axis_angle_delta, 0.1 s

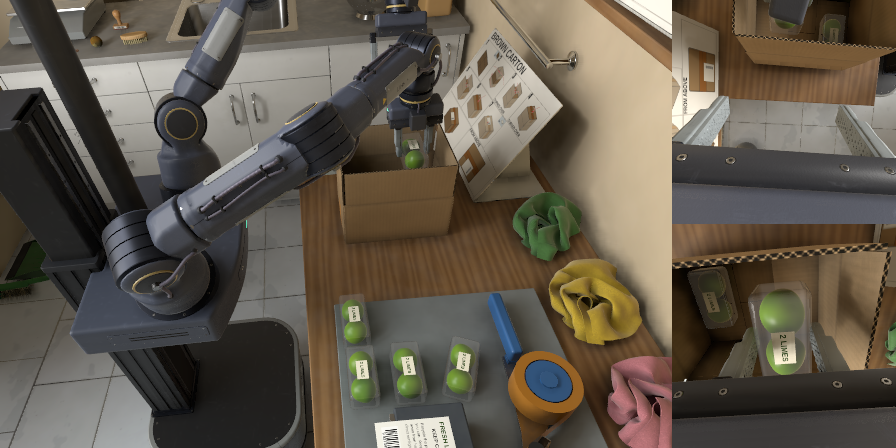R 578 96 1047, 4 0 -100, 100 -1 4, 52. L 579 265 1153, -2 -38 -93, -100 3 0, 110. Base. Camera 351 -725 1657, 4 71 -71, 99 -10 -5

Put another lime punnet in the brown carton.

right position: 0.8 0.8 -6.4; rotation: -0.02 -1.00 0.00 1.4; gripper: 4.6
left position: -0.1 0.0 0.0; rotation: 0.67 -0.74 0.01 0.1
base: 0.0 0.0 0.0
